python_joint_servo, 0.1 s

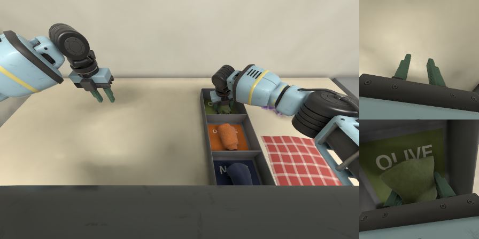R joints 97 22 -91 62 66 -85 41, 621 -228 830, 8 -27 -96, 3 -96 27, 61. L joints 102 48 -74 94 83 -99 45, 531 287 984, 1 0 -100, 1 -100 0, 36. Torso joints 445. Base. Head 0 54. Camera 165 0 1349, 59 0 -81, 0 -100 0
right.servo_j([1.693, 0.384, -1.581, 1.090, 1.144, -1.486, 0.718])
right.gripper.move(0.061)
left.servo_j([1.777, 0.835, -1.285, 1.645, 1.453, -1.729, 0.791])
left.gripper.move(0.036)
torso.move(0.445)
base.move(0.000, 0.000, 0.000)
head.move(0.000, 0.940)

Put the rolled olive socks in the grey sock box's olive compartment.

right.servo_j([1.679, 0.419, -1.535, 1.111, 1.183, -1.450, 0.702])
right.gripper.move(0.067)
